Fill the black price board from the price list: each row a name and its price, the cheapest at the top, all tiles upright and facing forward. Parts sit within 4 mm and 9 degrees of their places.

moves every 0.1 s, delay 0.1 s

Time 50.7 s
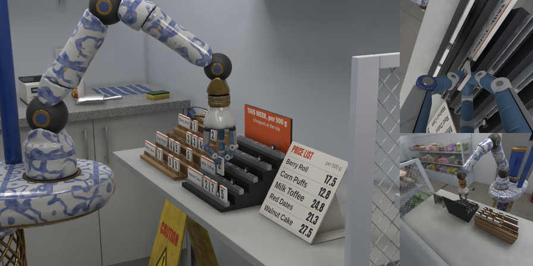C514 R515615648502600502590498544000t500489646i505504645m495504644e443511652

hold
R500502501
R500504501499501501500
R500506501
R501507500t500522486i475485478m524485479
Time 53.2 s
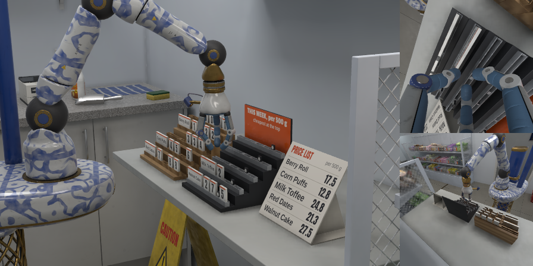C514 R511607663503600501590497544022t500481647i516510646m484510646e437507657

R488486550501499500500
R488487550
R488491546501500499500
R490495542
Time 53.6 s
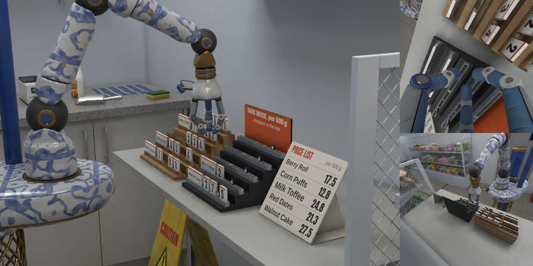C514 R506601683503600501590496544022t500481647i516510646m484510646e432505662

R492501533
R494507523501500500500
R497510512
R499509504
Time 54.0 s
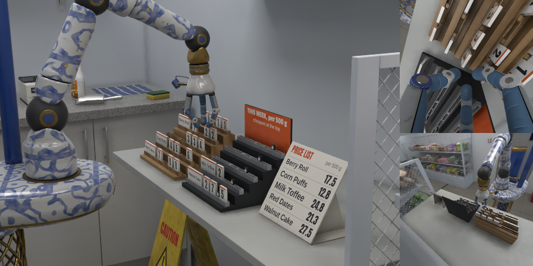C514 R503601698504600502590495544022t500481647i516510646m484510646e432505666

R500506501
hold
hold
hold
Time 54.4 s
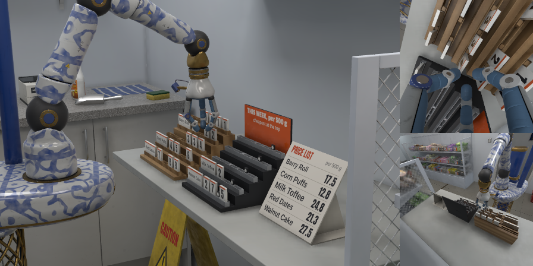C514 R502603699504600502590495544022t500481647i516510646m484510646e433506667

R500504499
R499509500
R499515500
R500519500t500503500i499499500m502499500
R500518499t500505500i497498500m504498500
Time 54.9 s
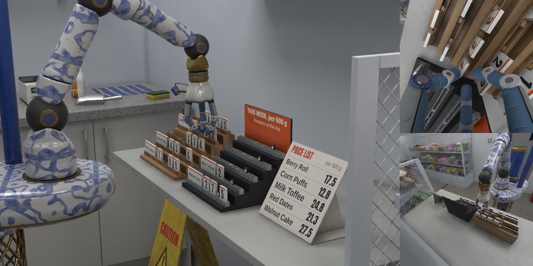C514 R502607699504600502590495544022t500481647i516510646m484510646e434507667

R500514500t500505500
R500508500t500505500i497498500m504497500
R500505500t500505500i496498500m504497500
Rt500501500m504497500
